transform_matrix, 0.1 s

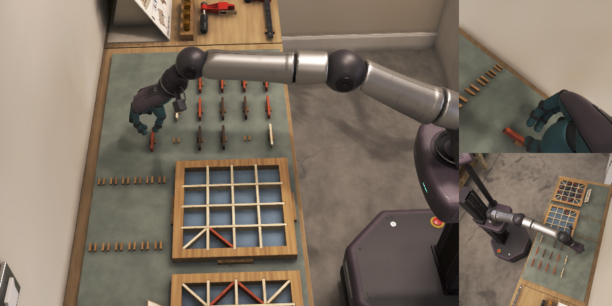R 848 -67 68, 4 0 -100, 100 0 4, 12, tips 15 33 124, 24 60 125, 7 60 125, -10 40 66, -22 39 59. Base. Camera 658 1020 1254, -1 -64 -77, -100 3 -2
matrix: 0.004 0.999 0.037 0.848 1.000 -0.004 -0.002 -0.067 -0.002 0.037 -0.999 0.068; gripper: 0.012; thumb: 0.015 0.033 0.124; index: 0.024 0.060 0.125; middle: 0.007 0.060 0.125; ring: -0.010 0.040 0.066; little: -0.022 0.039 0.059
base: 0.000 0.000 0.000

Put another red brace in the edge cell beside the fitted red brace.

matrix: 0.004 0.999 0.037 0.847 1.000 -0.004 -0.002 -0.067 -0.002 0.037 -0.999 0.054; thumb: 0.015 0.034 0.124; middle: 0.007 0.061 0.124; little: -0.022 0.040 0.059
